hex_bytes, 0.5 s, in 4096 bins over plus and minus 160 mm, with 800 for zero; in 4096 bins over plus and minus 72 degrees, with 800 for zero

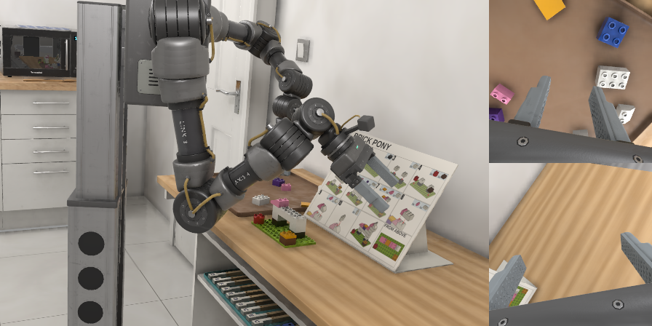R 308 314 1123, 76 63 -17, -36 19 -91, 110. L 152 466 1816, -1 100 0, -78 0 -62, 45. Base. Camera 566, 2 24 97, 100 -7 0

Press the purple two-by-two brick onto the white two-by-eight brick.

8008008008008008000003E044F9667FD80775B965800800800
